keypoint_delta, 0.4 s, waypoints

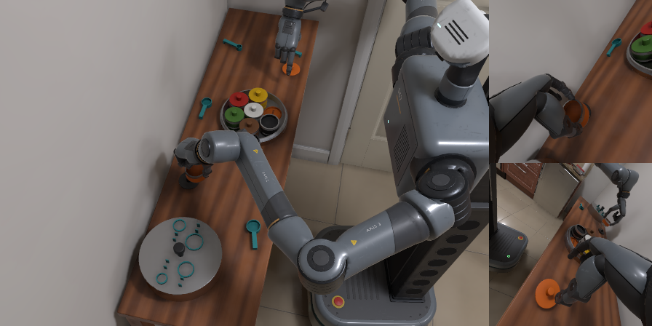R 145 1135 1158, -1 100 0, -30 0 -95, 50, tips 17 1 124, 28 92 125, 6 44 75, -13 40 67. L -127 1114 741, -1 100 -1, 77 0 -63, 32, tips 15 -12 123, 26 -78 125, 6 -44 65, -13 -41 58. Base. Camera 1209, 0 83 56, 100 0 0

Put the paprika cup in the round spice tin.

R510511529496499498503500505t500500500i500500500m500500500r500500500 L564488577486501505516501493t503484498i499516497m500499498r500500500 B500500500
